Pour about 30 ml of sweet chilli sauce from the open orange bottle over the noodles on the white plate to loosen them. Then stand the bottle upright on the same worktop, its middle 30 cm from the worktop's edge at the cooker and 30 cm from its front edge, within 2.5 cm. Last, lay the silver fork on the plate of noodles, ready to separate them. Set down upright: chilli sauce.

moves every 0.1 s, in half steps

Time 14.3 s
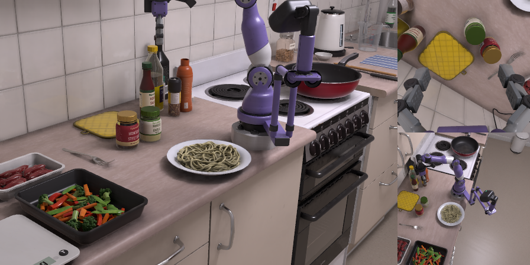C522 R476582624500600500510500400082

hold
R503504510501492504500
R507510523504480512500
R509514533504472516500
R509514535506470517500
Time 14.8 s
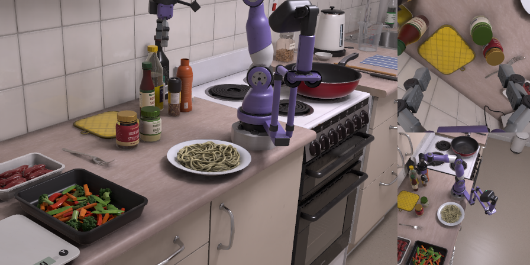C522 R478585629491600502525504403082

R509514537508472517500
R510516541512472516500
R512516545516474516500
R512516547520476513500
R512518547522476511500
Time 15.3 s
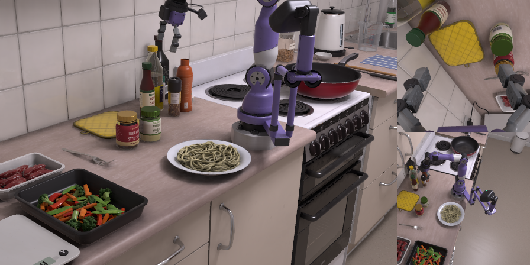C522 R480589641474596511548522415082

R512518547525476507500
R514518546527478502500
R514518544528480500500
R514516543528480496500
R514514541529480492500
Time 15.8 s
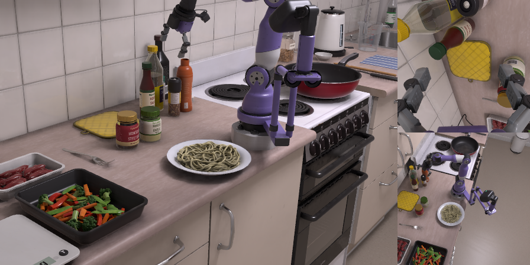C522 R484594653469591528564541435082

R514514541529480488500
R513514539526480486500
R511516537526482482500
R511514535526484480500
R513514533524484481500
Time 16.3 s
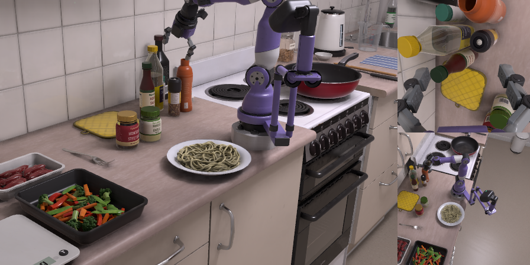C522 R487598663476586544580543459082

R513514533521484479500
R511512533521484475500
R510512531519486473500
R512510529519486473500
R512510529517486474500
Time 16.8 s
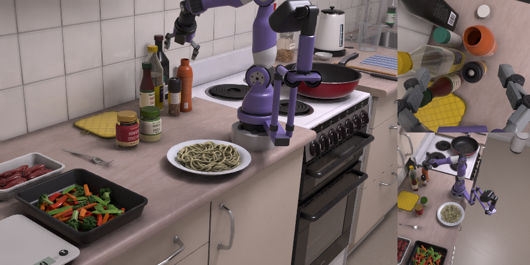C522 R491602672489582557594528479082

R510512529514488472500
R510510527514490470500
R510510527514490470500
R510510527512490470500
R509508519509492477500
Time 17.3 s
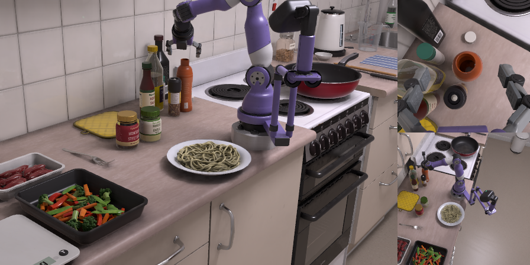C522 R494605680504575566600502491082

hold
hold
R500504500
R501530504
R501558508
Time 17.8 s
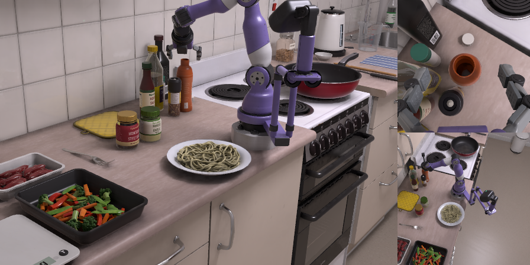C522 R494610681505574567600500492082

R501570510
R503570510
R503562508
R501552506
R501542506
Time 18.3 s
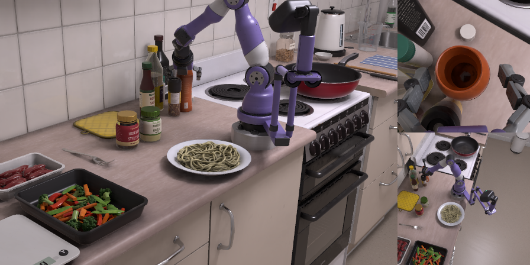C522 R494627683506574567600500492082

R501532506
R501516504
hold
R500500500
hold
R500500500500500500460
R500500500500500500460
R500500500500500500460
hold
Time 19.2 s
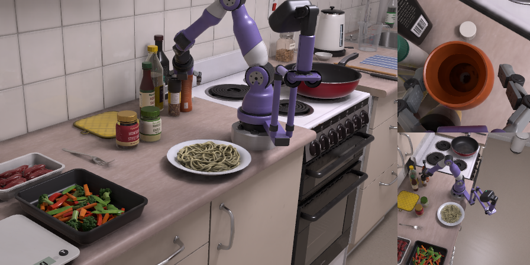C522 R494630684505575566600500492082

hold
R500500500500500500460
R500500500500500500460
R500502500500500500490
R500502500500500500490
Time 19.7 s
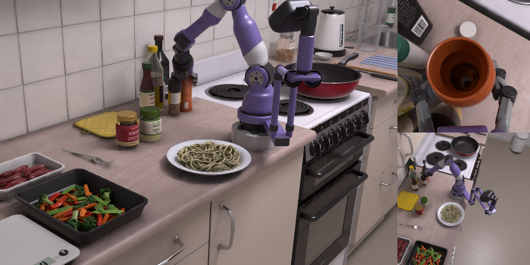C522 R494630684505574567600500492054

R500502500500500500490
hold
hold
hold
hold
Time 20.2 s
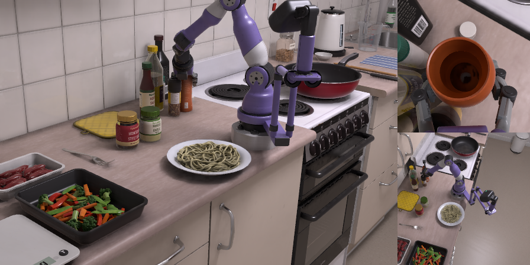C522 R494630684505574567600500492054

R511478494
R525450489
R536428483
R541418476
R539432460494496499500
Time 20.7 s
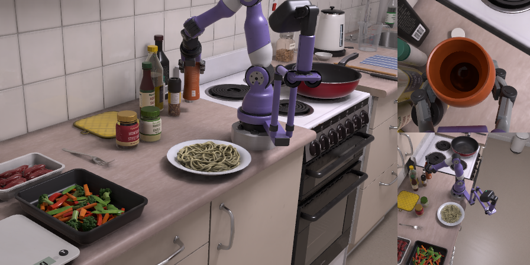C522 R502616680505575567600500493054

R533452443487494496500
R524476424483492494500
R518496407479488493500
R512506397475484493500
R512510393473484494500
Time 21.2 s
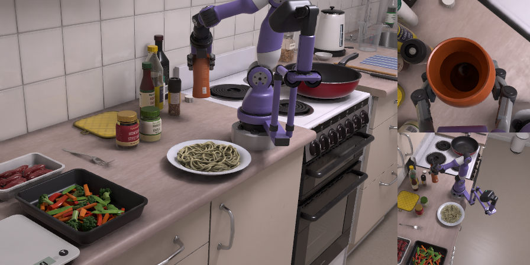C522 R508610658502584554600496504054

R512512393471486492500
R511512391471486492500
R511512389471484492500
R511512391471484492500
R511510391471484492500
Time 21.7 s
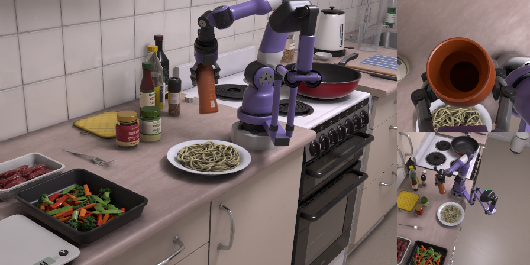C522 R511613628501595531598492520054

R511510391471484494500
R513510391471484494500
R513508391471484492500
R513506391469484492500
R513506391469484492500
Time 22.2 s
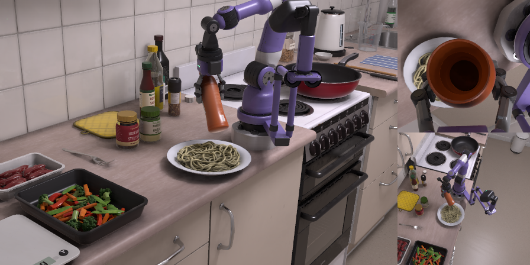C522 R514616597504600507593494536054

R514508393469484492500
R514508395468486490500
R515510401470488490500
R516512411470488490500
R518516423468490486500
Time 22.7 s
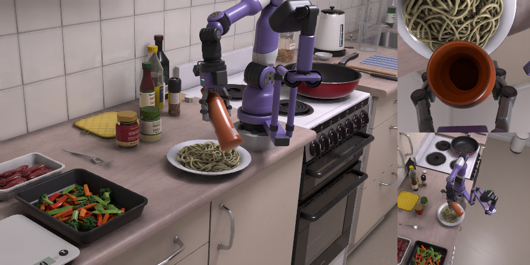C522 R518619570512598482587498549054

R519518435466494485500
R521522445466498485500
R522524455467500482500
R523522461467500480500
R521520465469500482500
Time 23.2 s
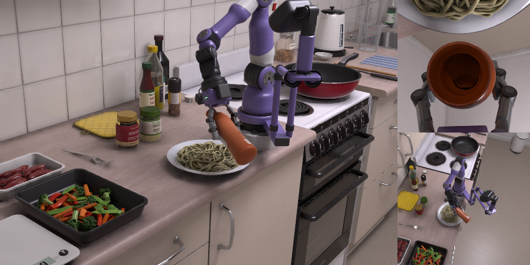C522 R524626555528584454585500552054

R513512478482500488500
hold
R500500500498500500500
hold
hold
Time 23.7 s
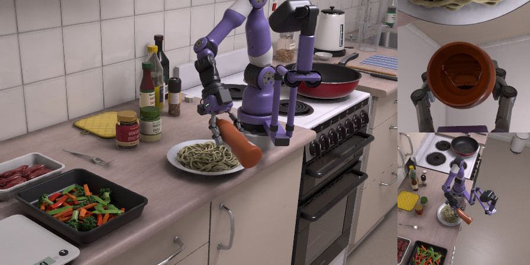C522 R525628552532579448585500552054

hold
hold
hold
hold
hold
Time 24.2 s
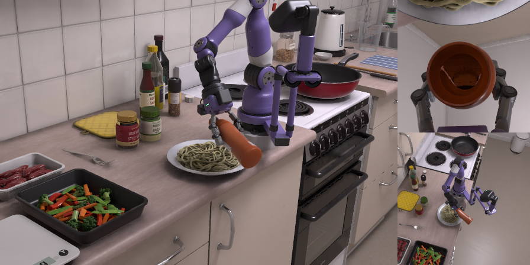C522 R525628552532579448585500552054

hold
hold
hold
hold
hold
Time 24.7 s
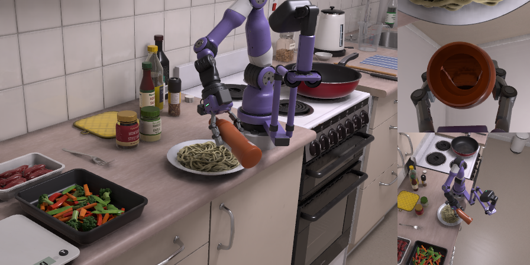C522 R525628552532579448585500552054

hold
hold
hold
R500508500491500493500
R500518500482500488500
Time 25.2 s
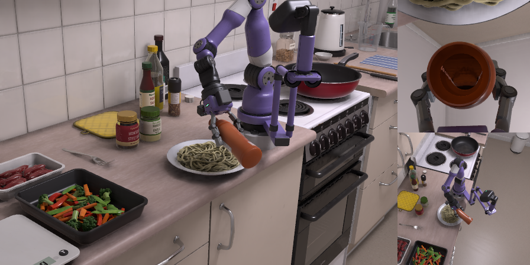C522 R525628552534577446585500552054

R500512500483500490500
R500498500485500492500
R500492500487500494500
R500494500491500493500
R500496500495500497500
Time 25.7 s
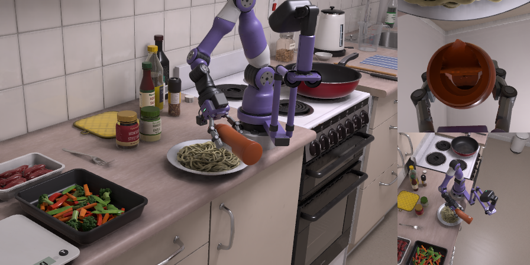C522 R525629552539566436585500552054

hold
hold
hold
hold
hold
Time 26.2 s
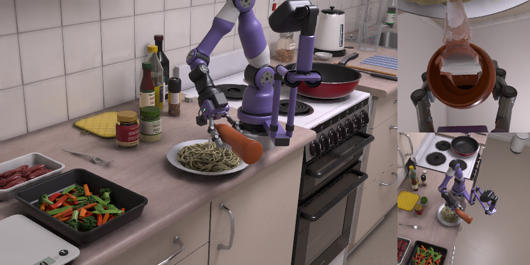C522 R525629552539565435585500552054

hold
hold
hold
hold
hold
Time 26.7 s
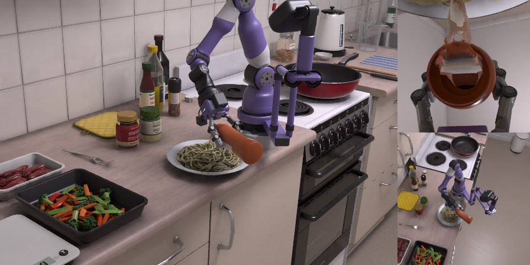C522 R525629552539565435585500552054

hold
hold
hold
hold
hold
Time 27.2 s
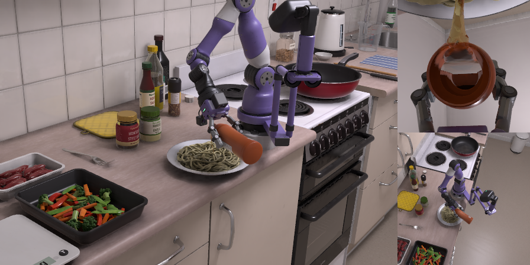C522 R525629552539565435585500552054

hold
hold
hold
hold
hold
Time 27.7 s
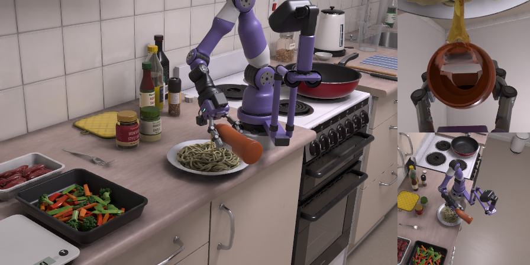C522 R525629552539565435585500552054

hold
R500498500502500500500
R500494502513500508500
R498490502526500517500
R497486505531500518500
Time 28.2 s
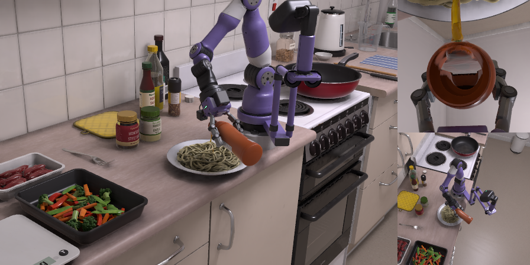C522 R525628552535575443585500552054

R495484509531500518500
R490480515531500520500
R487476522531500520500
R483474526531500518500
R482476533530502516500
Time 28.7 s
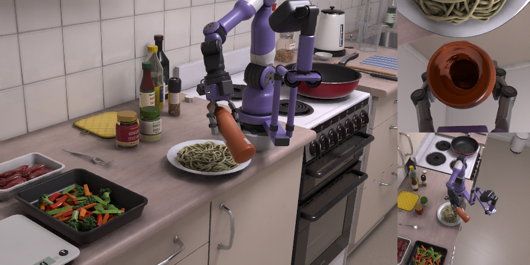C522 R522622557519593470585500552054

R480478543530504516500
R475480554532504516500
R473480566532508514500
R470482577532510514500
R469484587534512514500
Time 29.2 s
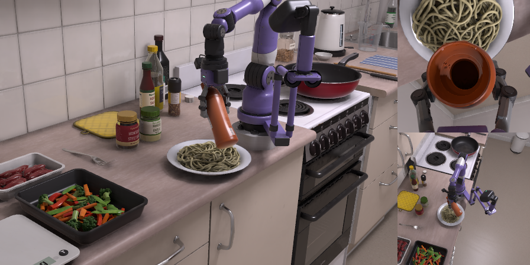C522 R515616574503600498589498546054

R468484591534514512500
R468484593534516512500
R469484595536516511500
R469484595536514511500
R469484595536514511500
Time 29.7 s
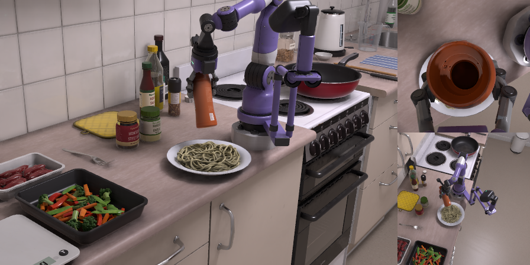C522 R506611600495596528595496531054

R469484595538514511500
R469484595538514511500
R470488591534514512500
R473498582532512510500
R478518563525508507500
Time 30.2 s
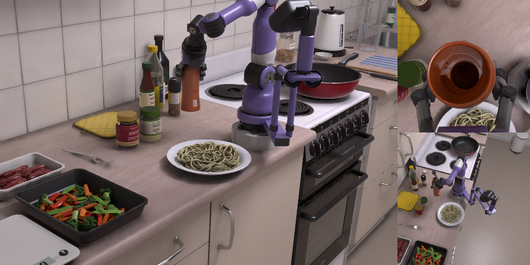C522 R498608625492582557599498516054

R486540544517506506500
R491562525510502503500
R497574510
R500568502500500500500
R500556500
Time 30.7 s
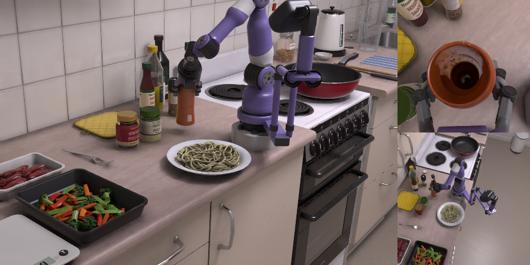C522 R496624631492576565599500513054

R500540500
R502524500
R502510500
hold
hold
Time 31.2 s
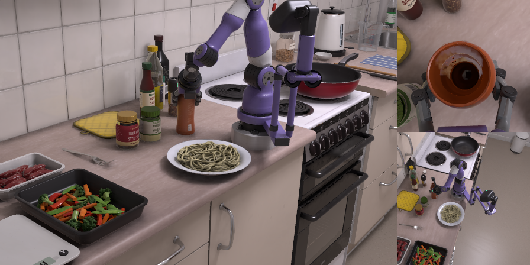C522 R496630631492576564599500513054

R500500500500500500528
hold
hold
hold
hold
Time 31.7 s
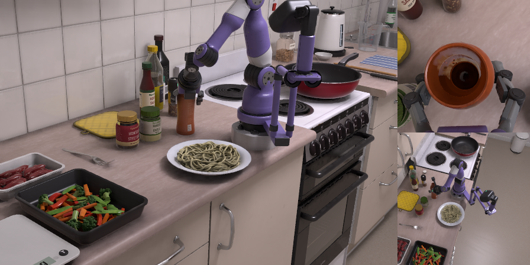C522 R496630631492576564599500513074

hold
hold
hold
R502468482495490497500
R503436463491482495500
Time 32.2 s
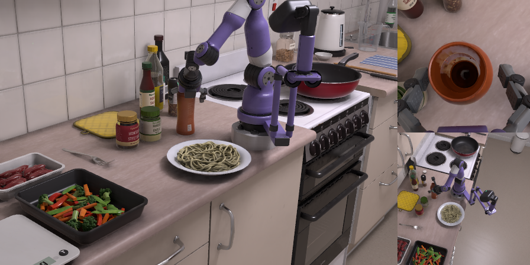C522 R496627629491577563599499516082

R500430456487480496500
R494438456487480496496
R482450456489478493500
R467466452489478493485
R451484448487476494500
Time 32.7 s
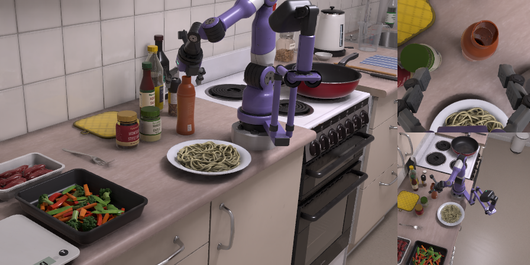C522 R493612616483585550593498536079

R434500444485474494476
R421512442485472494500
R416520443483472494486
R413522441483472494500
R411522439483470494486
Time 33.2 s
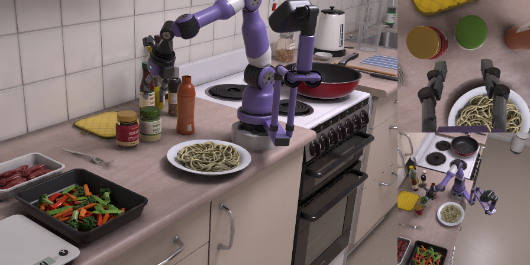C522 R472615601479592533581498558044

R411524441483470496500
R411524441481470496486
R411524441481472496500
R416526445483474496493
R421540452488478498500
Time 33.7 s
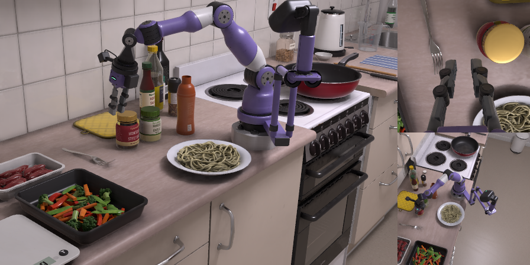C522 R448622585479597512563504578017

R428556461492484499500
R435572470494490501500
R443576480
R464550489498500502500
R487518496
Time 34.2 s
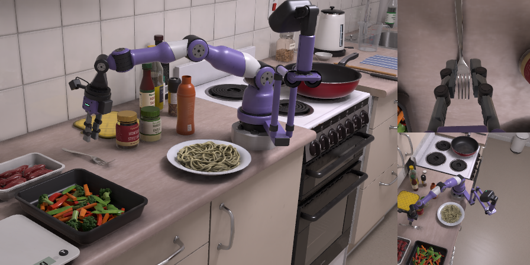C522 R432638577480598507557506582017

hold
hold
R490526503
R484550504500498500500
R486548504
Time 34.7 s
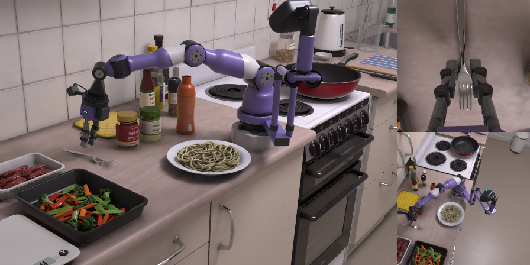C522 R430644578479598506556507582017

R490536503
R492526501
R494518501
R498510500
hold
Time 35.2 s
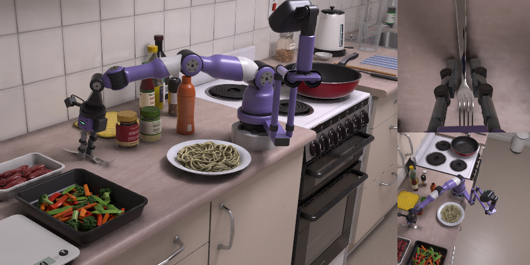C522 R429651578479598506556507582017

hold
R498500500500498500491
hold
hold
hold
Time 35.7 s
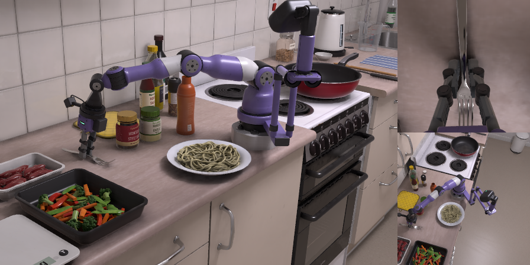C522 R428651578479598506556507583008

hold
hold
R500500500500500500497
hold
hold
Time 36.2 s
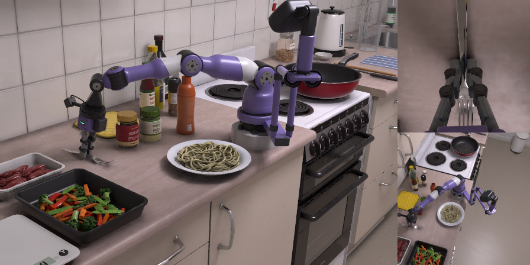C522 R428651578479598506556507583007

R507468495
R517438492
R525434491
R535446491500498500500
R554464493500494500500
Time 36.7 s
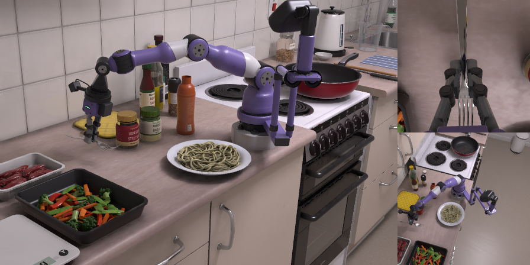C522 R434638576479598506555507583007

R572480494500490498500
R588490496500488498500
R596498495500488498500
R600500496500488498500
R602500496500488498500
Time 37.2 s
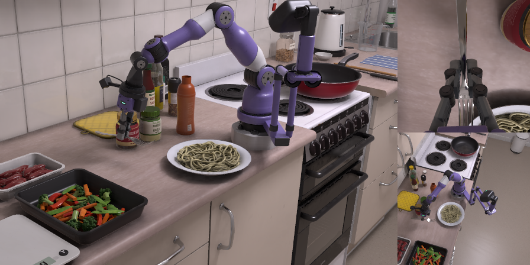C522 R458635575478597503546508588007

R602500494500486498500
R602500494502486498500
R602502496502488498500
R602502496499488496500
R602500496499486496500
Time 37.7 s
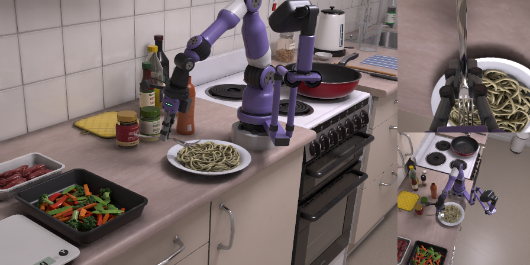C522 R486635574477597501535508593007

R602500496500486498500
R598504495502488498500
R588508496502488498500
R558520498499492496500
R526532498
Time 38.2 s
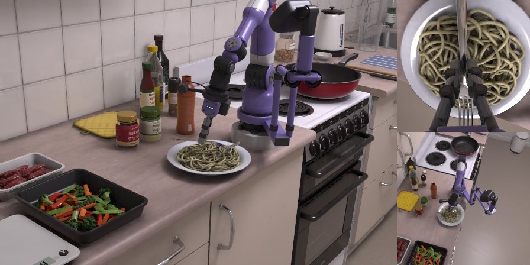C522 R510637573477597498524507597007

R508532499
R502522500
R500512500
hold
hold
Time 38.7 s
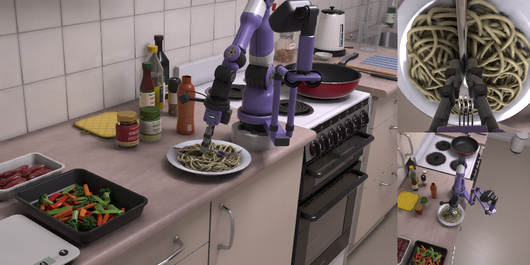C522 R511643573479598498524507597007

hold
R502500500500500500513
hold
R500500500
hold
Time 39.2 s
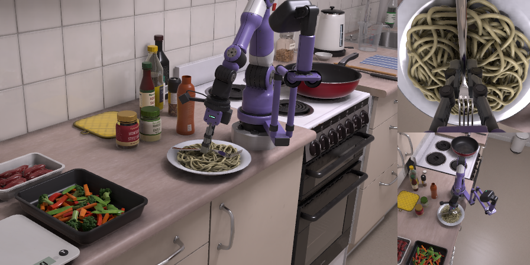C522 R511642573479598498524507597008

hold
hold
R500492500
R504470499
R506446501500500500515
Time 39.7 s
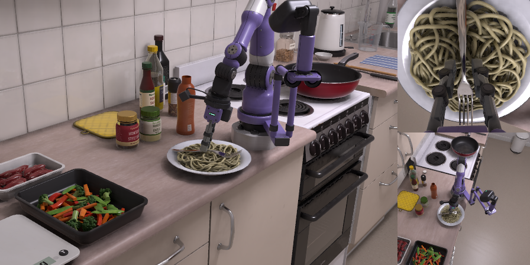C522 R511639573478598498524507597020

R504424501
R502410500500500500529
R500404500
R500414500
R500452500
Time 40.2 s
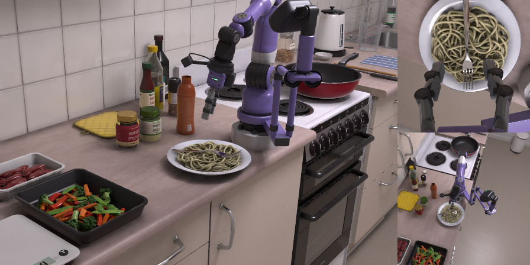C522 R512615573478598497524508597049

hold
hold
R500500500
hold
hold
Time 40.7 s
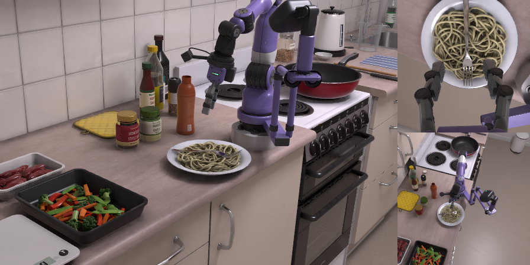C522 R512614573478598498524507597049

hold
hold
hold
hold
hold
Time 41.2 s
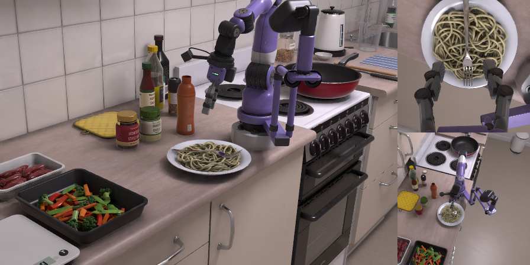C522 R512614573478598498524507597049

hold
hold
hold
hold
hold
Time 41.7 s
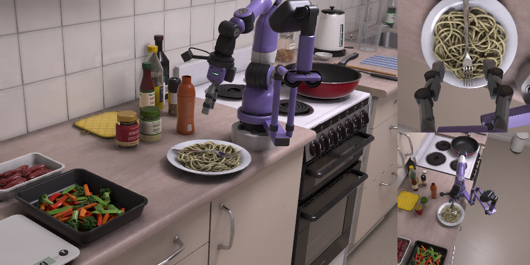C522 R512614573478598498524507597049

done
